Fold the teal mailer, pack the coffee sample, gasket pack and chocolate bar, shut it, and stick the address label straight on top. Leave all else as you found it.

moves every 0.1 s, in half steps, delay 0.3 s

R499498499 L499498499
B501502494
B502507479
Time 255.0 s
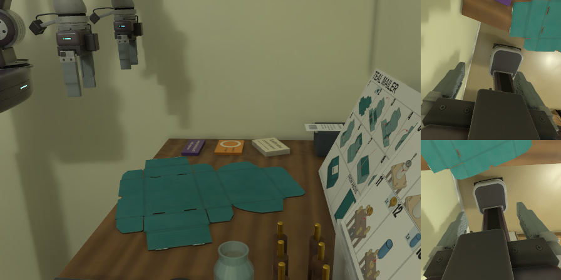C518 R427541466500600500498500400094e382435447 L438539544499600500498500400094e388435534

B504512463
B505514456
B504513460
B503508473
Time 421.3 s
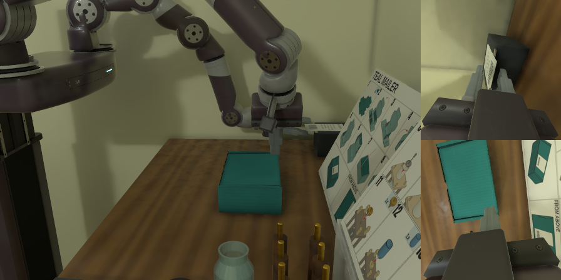C518 R532572442506591540599500486000e477473427 L571588533597517485483598503030e487514539

hold
hold
hold
L480494504
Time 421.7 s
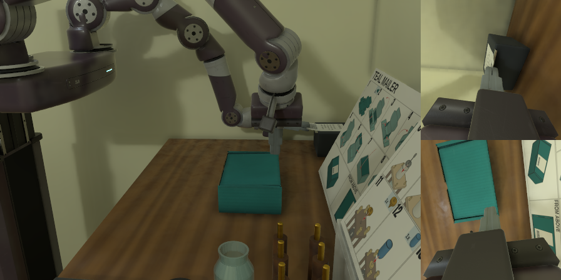C518 R532572442506591540599500486000e477473427 L572588533597517485483599502000e487514539

L462488506
L451480506
L445474506
L441470508
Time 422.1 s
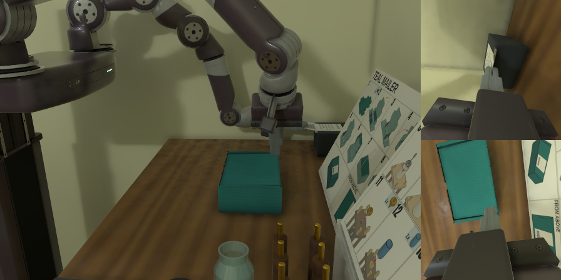C518 R532572442505591540599500486000e477473427 L568587533597518485483598503000e486512539

L437466507
L431462501
L427464490
L429470462
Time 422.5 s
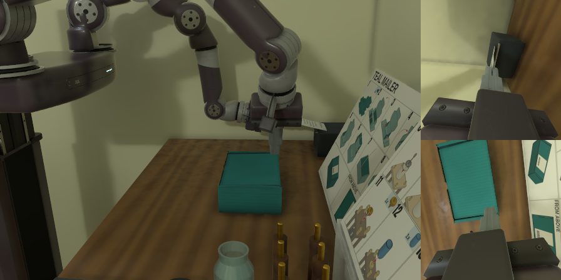C518 R532572442506591540599500486000e477473427 L555581535597518485482598503000e484503542

L436478433498500496500
L444486416
L450490407
L451492406
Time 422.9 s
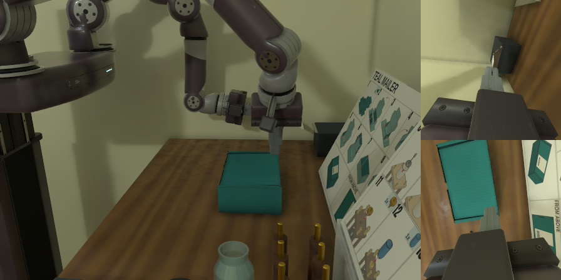C518 R532572442506591540599500486000e477473427 L540575528597518486483598503000e481495536

L451494406498500496500
L451494406
L451494406
L451492406
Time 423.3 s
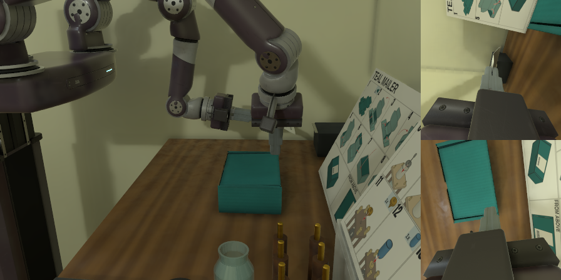C518 R532572442506591540599500486000e477473427 L530573508598516486484599502000e477495515

L451492406499500499500
L452492407
L452494407
L451494409
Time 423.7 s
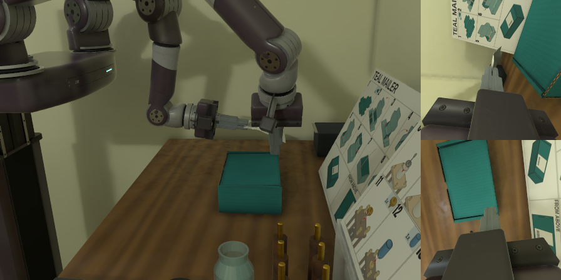C518 R532572442506591540599500486000e477473427 L519572488598515486485599502000e466494493

L456494415499502499500
L471496449
hold
L499498501500500500500
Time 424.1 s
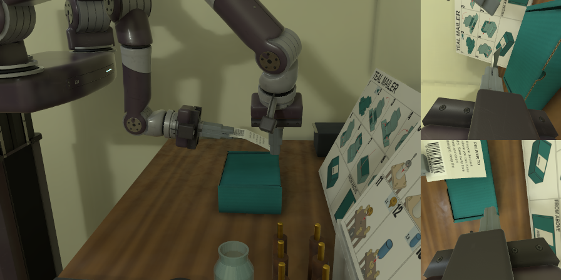C518 R532572441506591541599500486000e477473427 L509571469598514486486599502000e451494477

hold
L499498501
hold
hold
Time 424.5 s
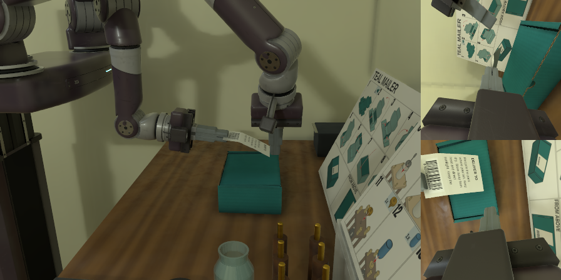C518 R532572442506591540599500486000e477473427 L508571466598514486486599502000e449494476

L499498504
hold
hold
hold
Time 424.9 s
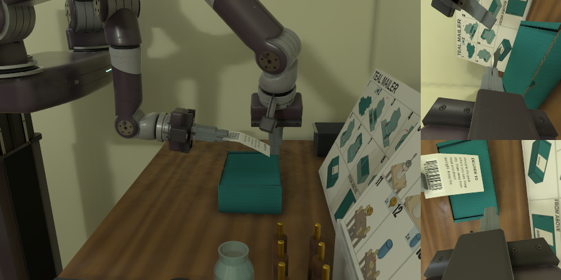C518 R532572441506591541599500485000e477473427 L508571466598514486486599502000e449494476

R500508533 L507534498
R503520565 L515568495
R503526576 L511568500
R502524578 L503550500
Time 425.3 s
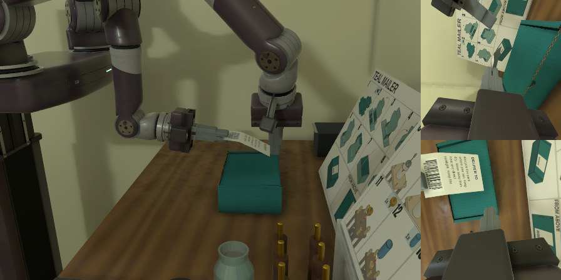C518 R532572444506591541599500486000e477474428 L508573466598514486486599502000e450497476

R500522576 L497538500
R500524571 L496532502
R500538544 L499518501
R499550516
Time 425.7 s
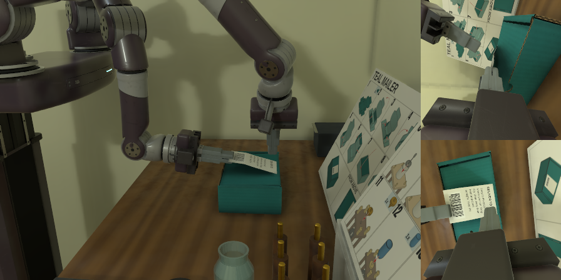C518 R533578460505591540599501486000e479478438 L510586466598514486487599502000e451509476

R500538500
R499520499
R497510500 L497498500
R497508500
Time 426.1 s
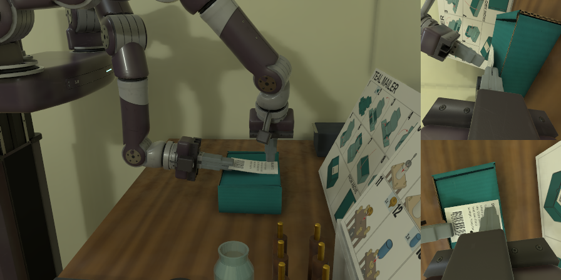C518 R533587466505591540599501486000e480486441 L510588466598514486486599502000e451512476

R499506501
hold
hold
L494494503500500500513
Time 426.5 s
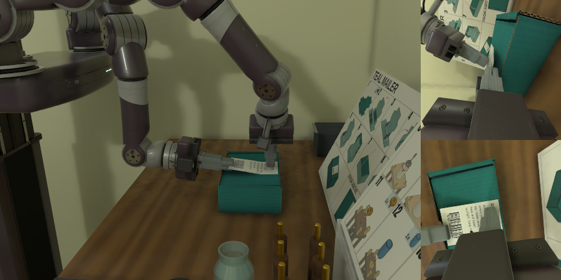C518 R533589466506591540599500486000e481487441 L510588466598514486486599502000e451512476

R499506501 L489490503499500501500
L475496504500504508500
L462502506503508514500
L463506507505512518500
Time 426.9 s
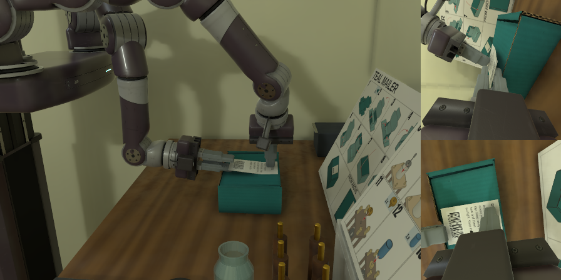C518 R533589466505591540599501486000e481487441 L510587466598514486486599502013e451510476

L465514511505512521488
L478534518505512524500
L495544520504514522500
L509534514503510514500
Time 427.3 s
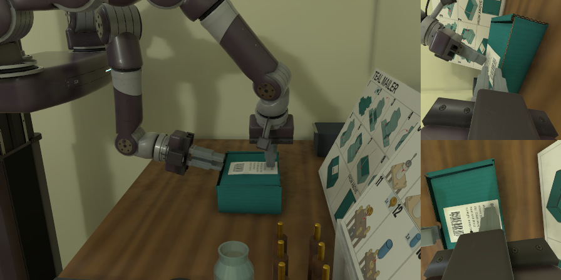C518 R533589466506591540599500486000e481487441 L503588467594526479474596506000e449504476

L512518505502504507500
L510506501
L506502500
hold
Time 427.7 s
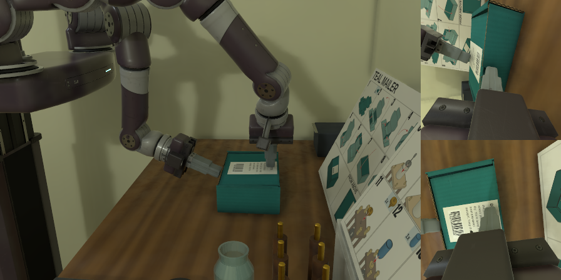C518 R534589466506591540599500485000e481488441 L503595470589537474465593510000e454505480

hold
R487506502
R473506502
R461506504
R455506507
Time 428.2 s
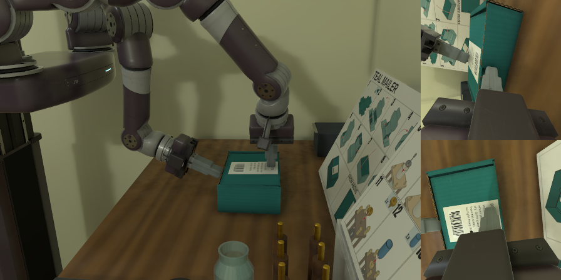C518 R534589466506591540599500485000e481487441 L503595470589537474464593510000e455505480

R455506507
R456506506
R455504505
R455506507
